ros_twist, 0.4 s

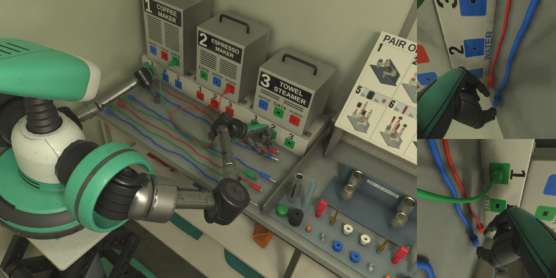R 623 -297 29, 8 -76 -64, 99 11 0, 13, tips 15 27 124, 15 67 125, 6 44 74, -10 40 66, -21 39 59. L 633 349 27, 1 77 -64, -100 1 0, 13, tips 15 -28 124, 15 -67 125, 6 -44 74, -10 -40 66, -22 -39 60. Base. Camera -243 -651 983, 58 41 -71, 61 -79 4

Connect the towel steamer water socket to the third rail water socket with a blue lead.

right_twist: {linear: {x: -0.006, y: -0.001, z: -0.043}, angular: {x: 0.00, y: 0.00, z: 0.09}}
right_gripper: {position: 0.013}
right_thumb: {thumb_x: 0.000, thumb_y: 0.000, thumb_z: 0.000}
right_index: {index_x: 0.000, index_y: 0.000, index_z: 0.000}
right_middle: {middle_x: 0.000, middle_y: 0.000, middle_z: 0.000}
right_ring: {ring_x: 0.000, ring_y: 0.000, ring_z: 0.000}
right_little: {little_x: 0.000, little_y: 0.000, little_z: 0.000}
left_twist: {linear: {x: 0.000, y: 0.001, z: -0.036}, angular: {x: 0.00, y: 0.00, z: 0.00}}
left_gripper: {position: 0.013}
left_thumb: {thumb_x: 0.000, thumb_y: 0.000, thumb_z: 0.000}
left_index: {index_x: 0.000, index_y: 0.000, index_z: 0.000}
left_middle: {middle_x: 0.000, middle_y: 0.000, middle_z: 0.000}
left_ring: {ring_x: 0.000, ring_y: 0.000, ring_z: 0.000}
left_little: {little_x: 0.000, little_y: 0.000, little_z: 0.000}
cmd_vel: {linear: {x: 0.000, y: 0.000}, angular: {z: 0.000}}
